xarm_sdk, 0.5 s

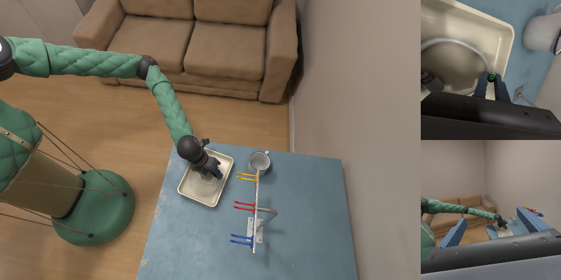R 464 -304 577, 38 92 -7, 91 -35 23, 110. L 866 160 31, 57 -8 -82, 80 -20 57, 17. Camera 917 -169 925, -12 48 -87, 98 22 -1
right.set_servo_cartesian([463.7, -304.1, 576.8, 106.9, -76.0, 141.3])
right.set_gripper_position(850)
left.set_servo_cartesian([866.1, 159.9, 31.2, 145.2, -3.0, 77.6])
left.set_gripper_position(128)

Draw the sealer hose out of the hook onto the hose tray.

right.set_servo_cartesian([463.6, -303.8, 577.0, 106.9, -76.0, 141.3])
left.set_servo_cartesian([863.4, 160.4, 35.2, 145.3, -3.1, 77.6])
left.set_gripper_position(236)
